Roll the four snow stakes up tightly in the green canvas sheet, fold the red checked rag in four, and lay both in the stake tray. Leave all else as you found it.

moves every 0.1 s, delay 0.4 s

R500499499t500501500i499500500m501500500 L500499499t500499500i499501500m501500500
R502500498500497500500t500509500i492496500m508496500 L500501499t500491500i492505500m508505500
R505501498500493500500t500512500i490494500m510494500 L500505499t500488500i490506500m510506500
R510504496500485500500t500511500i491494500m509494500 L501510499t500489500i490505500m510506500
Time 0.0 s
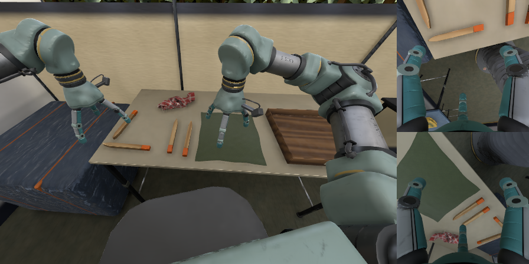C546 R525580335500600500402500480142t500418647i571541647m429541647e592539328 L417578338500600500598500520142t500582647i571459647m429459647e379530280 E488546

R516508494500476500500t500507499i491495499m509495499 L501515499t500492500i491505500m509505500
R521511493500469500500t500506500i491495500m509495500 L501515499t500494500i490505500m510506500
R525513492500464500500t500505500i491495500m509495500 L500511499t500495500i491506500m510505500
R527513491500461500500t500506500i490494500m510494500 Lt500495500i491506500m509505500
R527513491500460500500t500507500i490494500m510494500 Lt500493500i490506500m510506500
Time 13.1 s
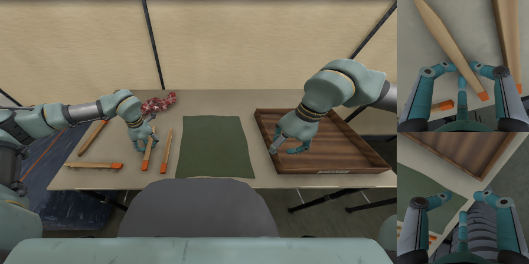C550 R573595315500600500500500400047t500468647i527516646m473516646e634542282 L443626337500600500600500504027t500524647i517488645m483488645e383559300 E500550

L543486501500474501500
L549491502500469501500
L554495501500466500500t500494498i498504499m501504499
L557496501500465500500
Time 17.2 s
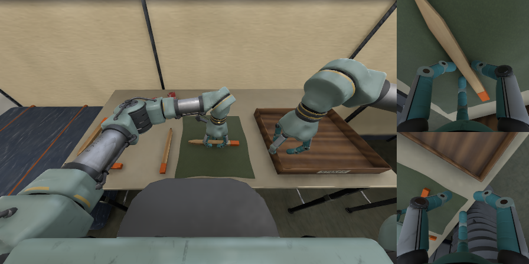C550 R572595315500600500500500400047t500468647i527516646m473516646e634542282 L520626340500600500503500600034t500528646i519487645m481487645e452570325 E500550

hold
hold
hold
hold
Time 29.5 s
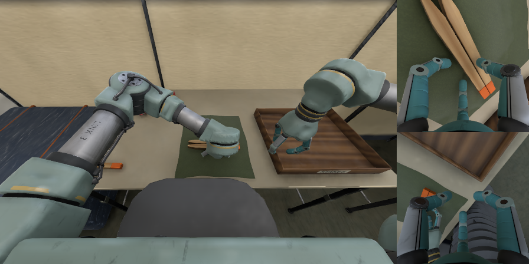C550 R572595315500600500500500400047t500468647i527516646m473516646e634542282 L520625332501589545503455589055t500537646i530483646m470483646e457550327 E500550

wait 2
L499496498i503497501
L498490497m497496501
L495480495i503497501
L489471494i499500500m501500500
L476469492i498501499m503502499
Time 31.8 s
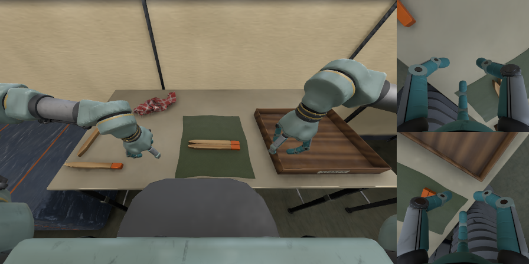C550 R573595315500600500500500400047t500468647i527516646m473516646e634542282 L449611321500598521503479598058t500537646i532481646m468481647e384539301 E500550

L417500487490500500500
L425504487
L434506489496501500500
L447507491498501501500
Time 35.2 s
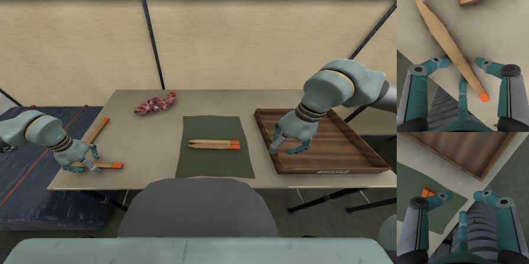C550 R573595315500600500500500400047t500468647i527516646m473516646e635542282 L391626312500600500503500600057t500536646i532482646m469482647e358550253 E500550

Lt500495498i493504497m507504497
Lt500495498m506504497
Li496503499
Lt500495499i499502500m502503500
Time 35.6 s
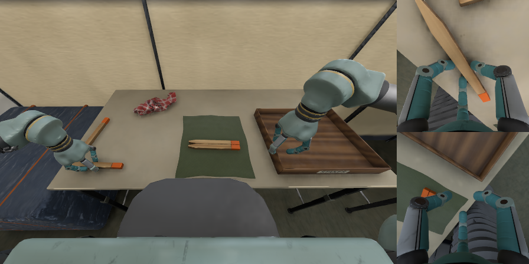C550 R573595315500600500500500400047t500468647i527516646m473516646e635542282 L391626312500600500503500600033t500525646i521488646m480488647e358550253 E500550

Li500503500
Lt500494498m501504499
hold
hold
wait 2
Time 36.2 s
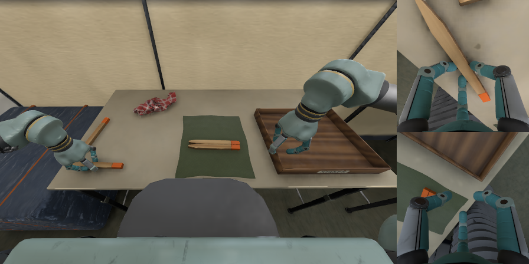C550 R573595315500600500500500400047t500468647i527516646m473516646e635542282 L391626312500600500503500600028t500524646i518489645m483489645e358550253 E500550

Lt500495498i500504499m500504499
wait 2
L500494499
L501488500m499505500
L505479501
Re499501501 L513473502e502490509
L532473506
L552477511
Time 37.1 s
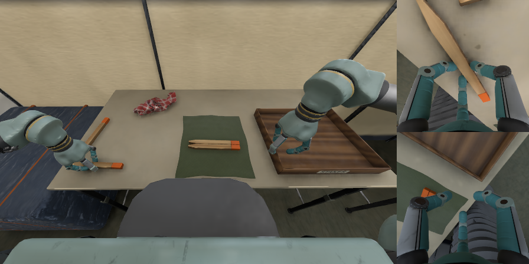C550 R573595315500600500500500400047t500468647i527516646m473516646e635542282 L391625312500600500503500600028t500524646i518489645m483489645e358550253 E500550

L569483514
L580488517
L587491518i501504500e535482579
L591493518e545484584
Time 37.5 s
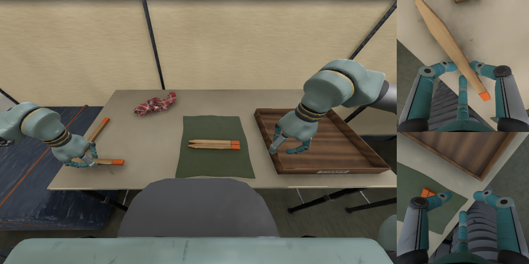C550 R573595315500600500500500400047t500468647i527516646m473516646e635542282 L398618314500600500503500600028t500525646i518489645m482490646e359547257 E500550

L591493518e553486583
L590493517
L591493518
L592493518
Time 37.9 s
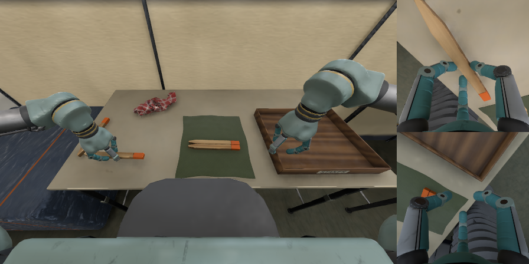C550 R573595315500600500500500400047t500468647i527516646m473516646e635542282 L422615319499600500503500600028t500525646i518490645m482490646e367541279 E500550

L592493518
L590493517
L591493518
L591493518
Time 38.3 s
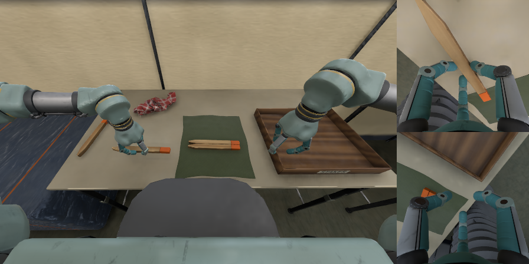C550 R573595315500600500500500400047t500468647i527516646m473516646e634542282 L445614324499600500503500600028t500525646i518490645m483490646e380538296 E500550

L591493518e587499536
L589494517
L586496517500500499500
L582500516
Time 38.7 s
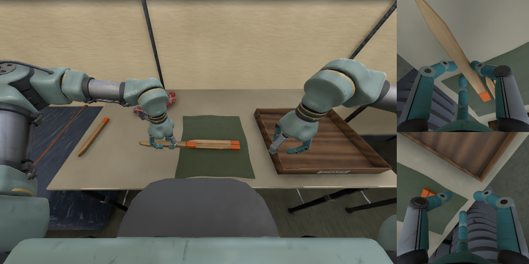C550 R573595315500600500500500400047t500468647i527516646m473516646e634542282 L472612330499600500503500600028t500525646i518490645m483490646e402538314 E500550

L573507514
L562512512
L547514509
L534512507
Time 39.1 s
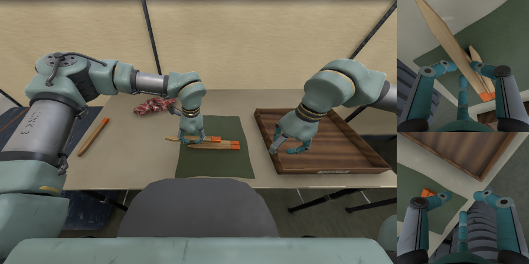C550 R573595315500600500500500400047t500468647i527516646m473516646e634542282 L501611336499600499503501600028t500525646i518490645m483490646e434538325 E500550

L520507504
hold
hold
hold
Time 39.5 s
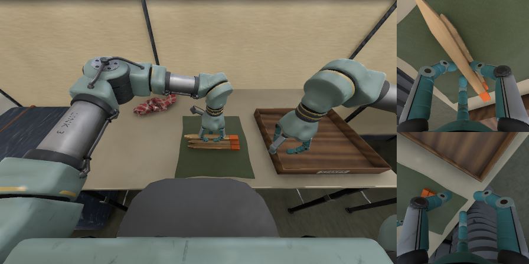C550 R572595315500600500500500400047t500468647i527516646m473516646e634542282 L517614340499600499503501600028t500525646i518490645m483490646e448541327 E500550

hold
hold
hold
hold
L498499498
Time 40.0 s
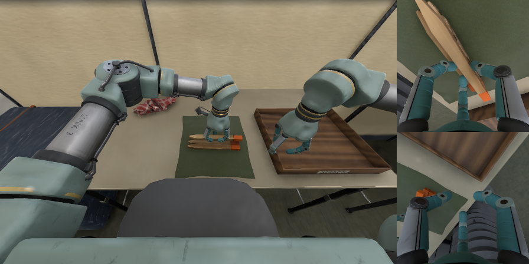C550 R572595315500600500500500400047t500468647i527516646m473516646e634542282 L521616341500600499503501600028t500525646i518490645m483490646e453543327 E500550

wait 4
L498502499
L498507500
L498511500
L499513500
L499510499
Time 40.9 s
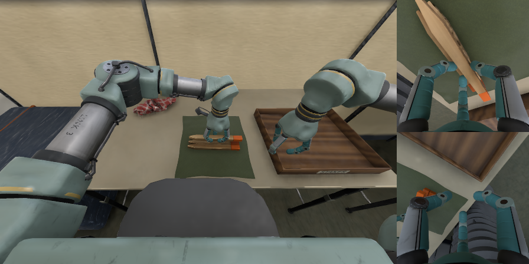C550 R572595315500600500500500400047t500468647i527516646m473516646e634542282 L520616340500600499503501600028t500525646i518490645m483490646e453543327 E500550

L499507499t500495498i501502500m500503499
Lt500498500i500501500m500501500
Lt500501500i501500500m499500500
Lt500502500i502499500m498499500
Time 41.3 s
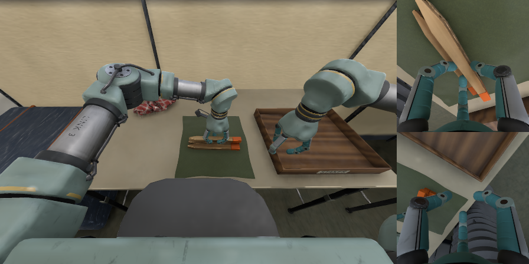C550 R572595315500600500500500400047t500468647i527516646m473516646e634542282 L520619341500600499503501600028t500525646i518490645m483490646e453545327 E500550

Lt500503500i504498500m496498500
Lt500504500i504498500m495498500
Lt500510500i511494501m488493501
Lt500508500m489494501
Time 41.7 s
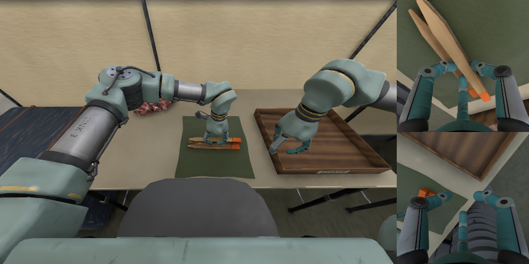C550 R572595315500600500500500400047t500468647i527516646m473516646e634542282 L520621341500600499503501600030t500527647i519489645m482489646e453546327 E500550

hold
Li504498500m496498500
hold
Lm499499500
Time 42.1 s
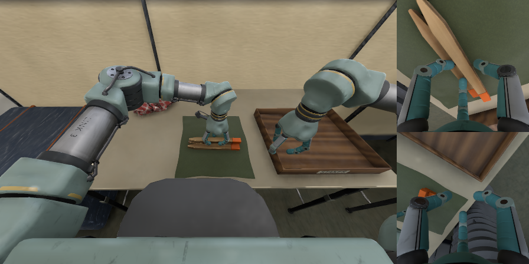C550 R572595315500600500500500400047t500468647i527516646m473516646e634542282 L520621341500600499503501600047t500534647i526485646m474485646e453546327 E500550

Li501499500
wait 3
L499494499
L499489499
L496479499
L491472499
L479470501
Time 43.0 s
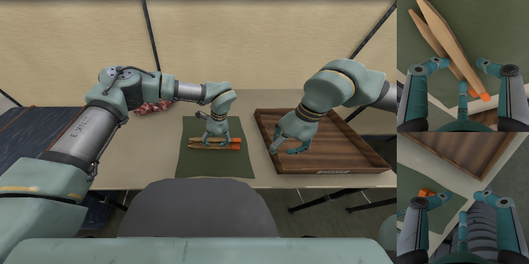C550 R572595315500600500500500400047t500468647i527516646m473516646e634542282 L520621341500600499503501600058t500537647i532481646m468482647e453546327 E500550

L464472503
L447478504500503500500
L432483506500507500500
L420490507500515500500
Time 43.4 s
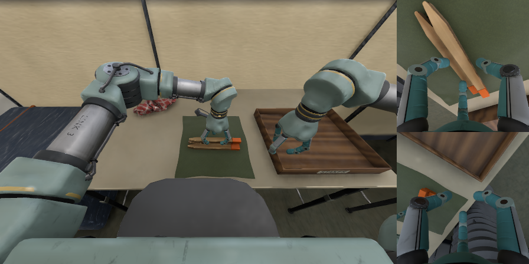C550 R572595315500600500500500400047t500468647i527516646m473516646e634542282 L519617341500600499503501600058t500537647i532481646m468482647e452543327 E500550

L413494508500523500500
L409497508500530500500
L408498508500534500500
L407499508500536500500
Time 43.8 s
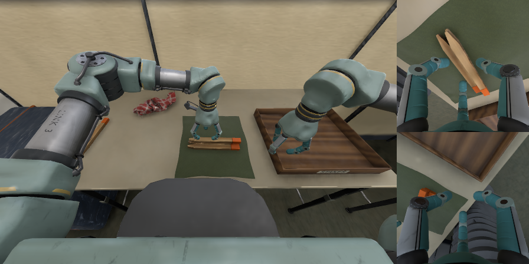C550 R572595315500600500500500400047t500468647i527516646m473516646e634542282 L507610342500600500505500600058t500537647i532481646m468482647e440538326 E500550

L407500508500537500500
L409500508500536501500
L411501508500536501500
L411500508500536501500
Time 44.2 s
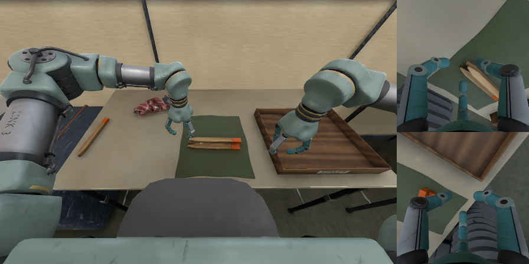C550 R573595315500600500500500400047t500468647i527516646m473516646e634542282 L481608345500600500531500595058t500537647i532481646m468482647e417534320 E500550

L409500508500536500500
L407500509500537500500
L406500508500537500500
L406500509500538500500
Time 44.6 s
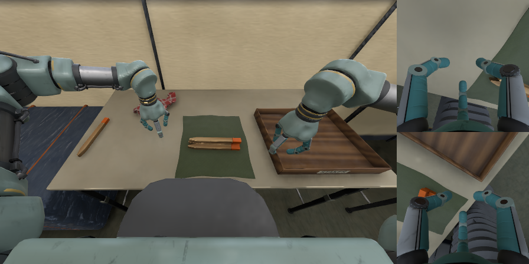C550 R573595315500600500500500400047t500468647i527516646m473516646e634542282 L452609348500600500566500575058t500537647i532481646m468482647e394533308 E500550

L407500508500538501500
L407500508500538501500
L408500508501537501500
L413502508500532501500
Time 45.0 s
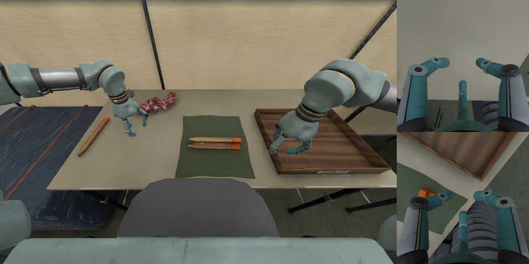C550 R573595315500600500500500400047t500468647i527516646m473516646e634542282 L424609351500600500589500546058t500537647i532481646m468482647e381533296 E500550

L419504507500526500500
L427506506500517500500
L435508505
L448508504501505501500
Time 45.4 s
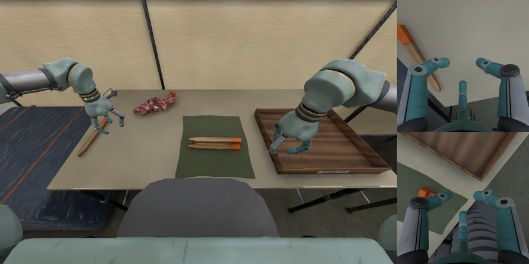C550 R573595315500600500500500400047t500468647i527516646m473516646e635542282 L401610354500600500599500514058t500537647i532481646m468482647e375534290 E500550

L461506503
L477504501
L488501500
hold
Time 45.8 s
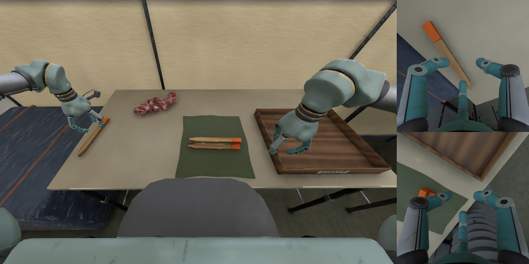C550 R573595315500600500500500400047t500468647i527516646m473516646e635542282 L375612356501600500600499491058t500537647i532481646m468482647e373538287 E500550

hold
hold
hold
hold
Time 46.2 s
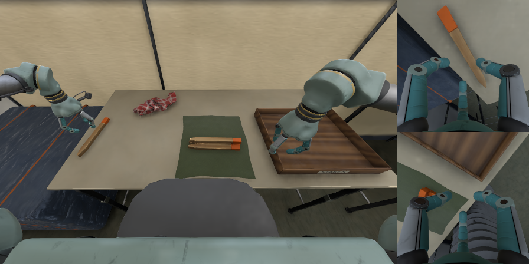C550 R573595315500600500500500400047t500468647i527516646m473516646e635542282 L368613357500600500599500490058t500537647i532481646m468482647e373539288 E500550

L501498499
L502498499
hold
L502498499
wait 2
L501507499
L502516499
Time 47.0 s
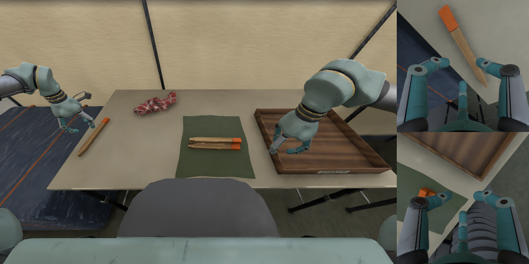C550 R573595315500600500500500400047t500468647i527516646m473516646e635542282 L368614357500600500599500490058t500537647i532481646m468482647e373539288 E500550

L502526499
L501530499
L501528498
L501522499
L501513499
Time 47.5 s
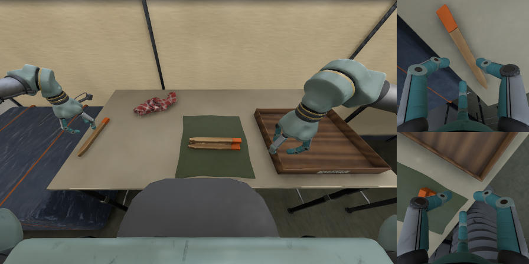C550 R573595315500600500500500400047t500468647i527516646m473516646e635542282 L368616357500600500599500490058t500537647i532481646m468482647e373540288 E500550

hold
hold
Lt500496500i497502500m504502500
Lt500488500i490506500m510506500
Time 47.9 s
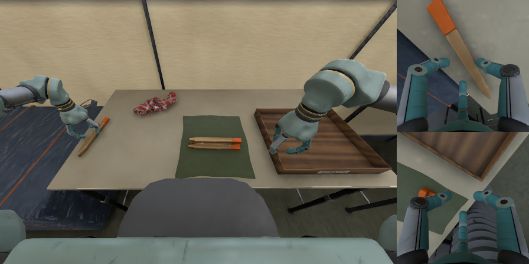C550 R573595315500600500500500400047t500468647i527516646m473516646e635542282 L368625357500600500600500490058t500537647i532481646m468482647e374545290 E500550

Lt500488500m510506500
Lt500488500i490506500m510506500
Lt500494500i496502500m505503500
Lt500500499i496502500m504502500
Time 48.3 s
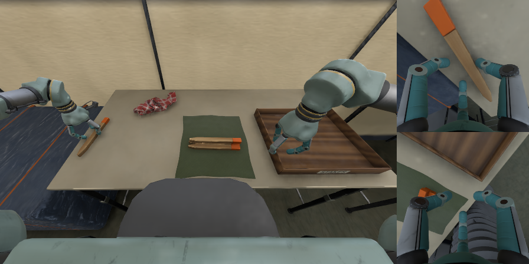C550 R573595315500600500500500400047t500468647i527516646m473516646e635542282 L368626357500600501599500490054t500535647i531482646m470483647e374545290 E500550

Lt500497499i498502499m503502499
Lt500493497i494505497m506505497
L501499499t500491497
hold
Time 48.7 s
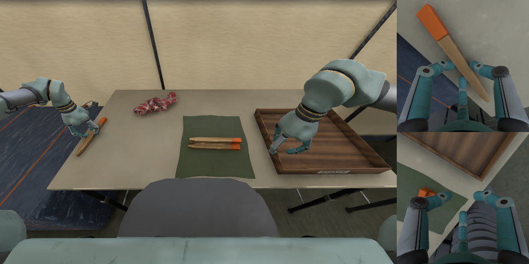C550 R573595315500600500500500400047t500468647i527516646m473516646e635542282 L368626357500600501599500490032t500524647i521487647m480488647e374545290 E500550

Lt500493498i498504499
Lm503505498
Li498505499m503506498
hold
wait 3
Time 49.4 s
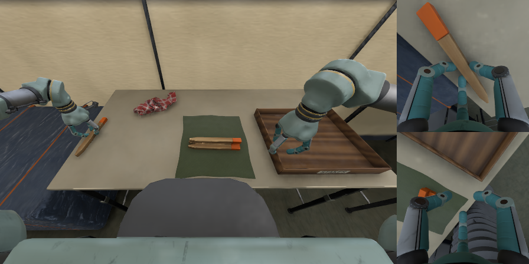C550 R573595315500600500500500400047t500468647i527516646m473516646e635542282 L368626357500600501599500490028t500523647i518488646m483488646e374545290 E500550

Li499505499m502506498
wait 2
L500494498
L501488498
L507479497500498499500
L516472496501495499500t500492497i500505499m501506499
L536472493503488497500
L556477489504481495500
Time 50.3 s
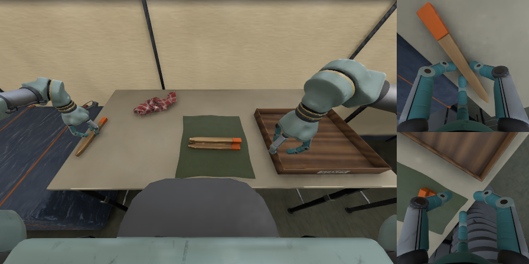C550 R573595315500600500500500400047t500468647i527516646m473516646e635542282 L368625357500600500599500490028t500523647i518489646m483489646e374545290 E500550

L572484486505475494500
L582489485506472493500
L587491484506470492500
L592492483507468492500
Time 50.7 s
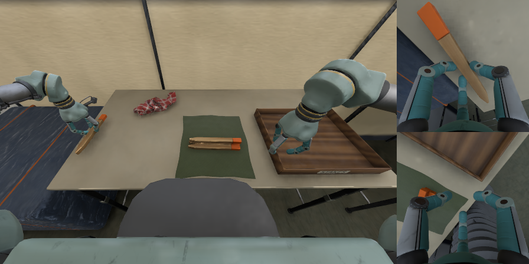C550 R573595315500600500500500400047t500468647i527516646m473516646e635542282 L376618356502600503600498499028t500523647i519489646m482489646e372541286 E500550

L594493482507467491500
L596493481507466491500
L597493481507466491500
L597493481507467491500
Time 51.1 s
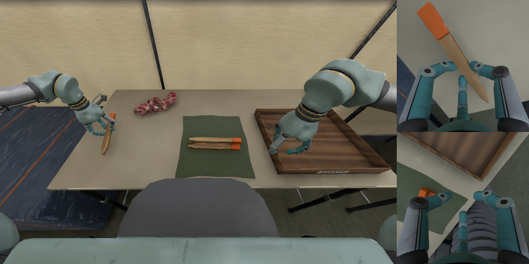C550 R573595315500600500500500400047t500468647i527516646m473516646e635542282 L400616352507599510596491527028t500523647i519489646m482489646e370540283 E500550

L597493481507467491500
L596494481507467490500
L596494481507466490500
L597494482508466490500
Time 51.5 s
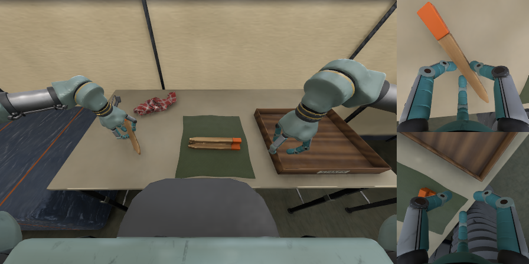C550 R573595315500600500500500400047t500468647i527516646m473516646e635542282 L425614348509598519583482553028t500523647i519489646m482489646e372541286 E500550

L597493482508466490500e579504562
L597493482508466491500
L594493482507467491500
L591494482507469491500
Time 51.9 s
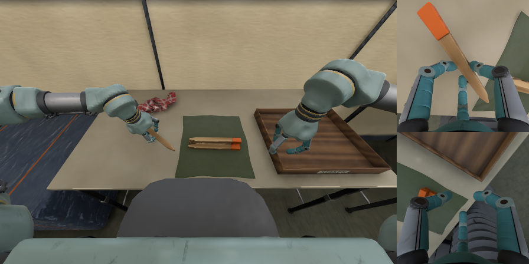C550 R573595315500600500500500400047t500468647i527516646m473516646e634542282 L457612343509595530556470577028t500523647i519489646m482489646e386543303 E500550

L587498483506473492500
L583502483505477493500
L575508485504484495500e593503515
L565513486e578502508
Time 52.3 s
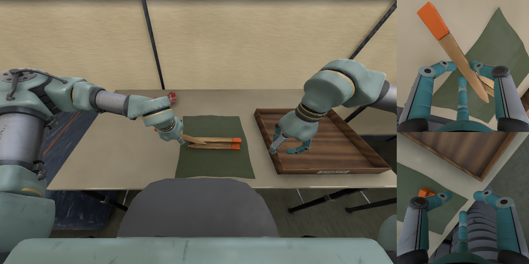C550 R573595315500600500500500400047t500468647i527516646m473516646e634542282 L485611338505592540525460588028t500523647i519489646m482489646e413544320 E500550

L550514489e559502503
L536512492e544501500
L521507495
hold
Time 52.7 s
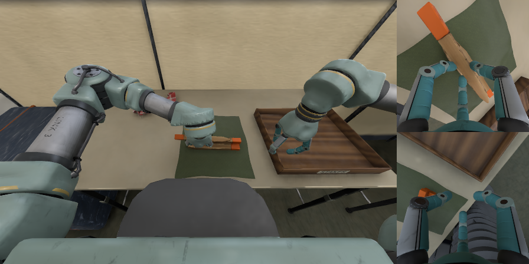C550 R573595315500600500500500400047t500468647i527516646m473516646e634542282 L508612334501589545504455589028t500523647i519489646m482489646e441545327 E500550

hold
hold
hold
L499499499500499500500
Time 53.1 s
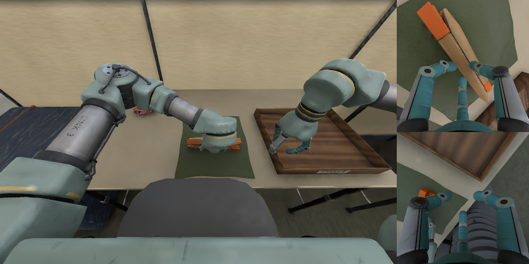C550 R572596315500600500500500400047t500468647i527516646m473516646e634542282 L517616333501589545503455589028t500523647i519489646m482489646e451545327 E500550

hold
L499501499
L499505499
L498509499
L498513499e502506500
L498512499e502502500
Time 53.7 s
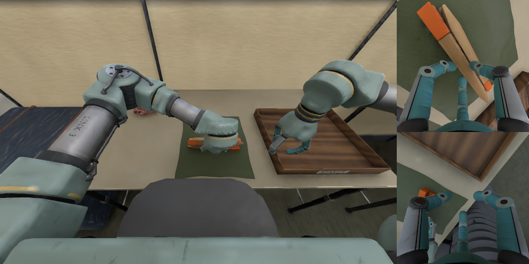C550 R572596315500600500500500400047t500468647i527516646m473516646e634542282 L517616332501589545503455589028t500523647i519489646m482489646e453545327 E500550

L499509500e502498500
Lt500496498i500502499m501503499e501498500
Lt500501500i499500500m501500500
L499500499t500501500i501499500m499499500
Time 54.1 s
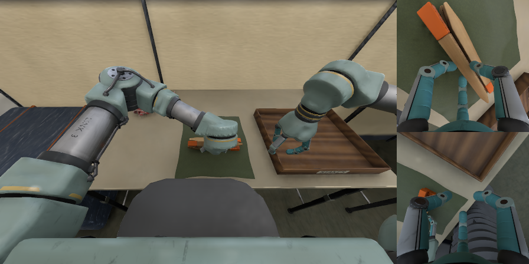C550 R572596315500600500500500400047t500468647i527516646m473516646e634542282 L517619332501589545502455589028t500523647i519489646m482489646e453547327 E500550

Lt500502500i503499500m497499500
Lt500503500i504498500m496498500
Lt500508499i508496500m492496500
Lt500511499i511494501m488494500
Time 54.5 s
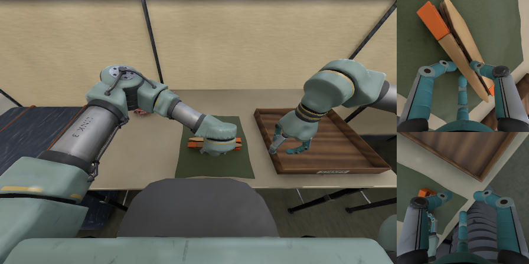C550 R572595315500600500500500400047t500468647i527516646m473516646e634542282 L517621333501589545502455589029t500525647i519488645m483489646e453546327 E500550

hold
Lt500504500
hold
hold
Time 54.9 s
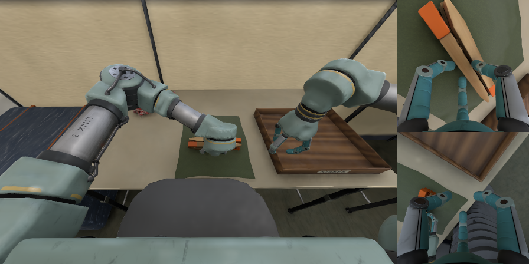C550 R572595315500600500500500400047t500468647i527516646m473516646e634542282 L517621333501589545502455589042t500531647i524485646m477486646e454546327 E500550

hold
hold
hold
hold
hold
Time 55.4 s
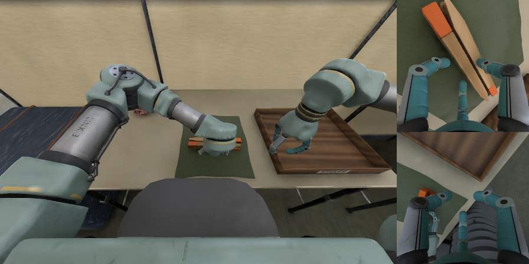C550 R572595315500600500500500400047t500468647i527516646m473516646e634542282 L517621333501589545502455589058t500537647i531481646m469482646e454546327 E500550

hold
hold
L498499499
hold
L497499499
L498499499
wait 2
R492503496 L499494498
R484508493 L499488497t500496500i497502500m503502500
R468518487500501500500 L496479495498500500500t500495500i496503500
R455526482500502500500 L492472492495500500500t500498500i498502500m502501500
